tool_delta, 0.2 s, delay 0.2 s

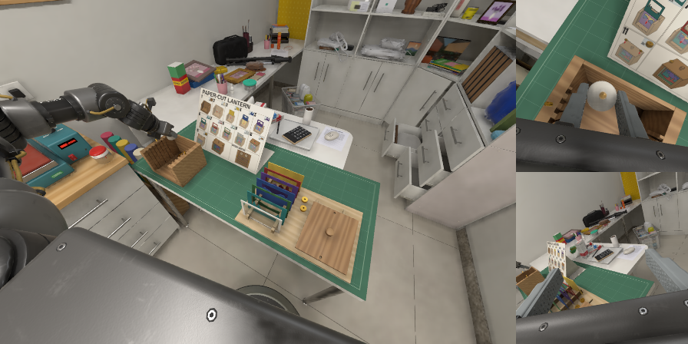R 530 260 131, -27 7 96, 96 15 26, 110. L -391 471 627, 5 80 59, 97 10 -21, 37. Base. Head 18 49. Camera 643, 0 76 65, 100 0 0

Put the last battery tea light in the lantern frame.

R500501500500500500500 L495502508501500501492 B500500500 E500500
